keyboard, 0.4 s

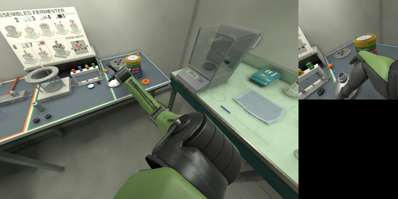R -236 428 593, -71 64 30, 39 0 92, 69, tips 15 -11 123, 15 103 124, 6 44 74, -10 40 67. Base. Camera 517, 0 75 66, 100 0 0

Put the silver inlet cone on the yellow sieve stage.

> a19 f19 w15 q2 x27 thumb 0 11 0 index 0 -13 0
